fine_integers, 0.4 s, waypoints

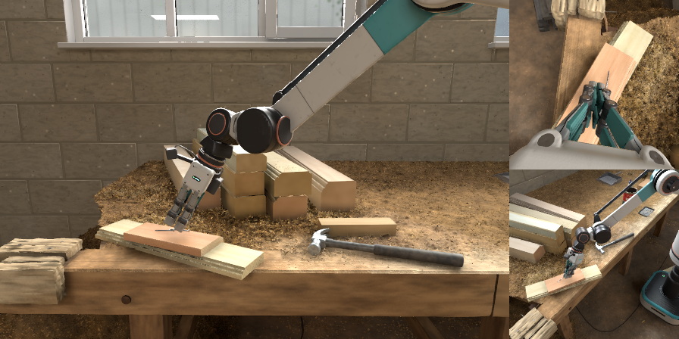R 802 -490 881, 49 -6 -87, -13 -99 0, 2. Camera 613 298 1167, 1 -98 -20, -100 -1 0
80184,-48973,88117,30008,-2005,7962,174

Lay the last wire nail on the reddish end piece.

80437,-48919,86665,30001,-1999,7974,1374
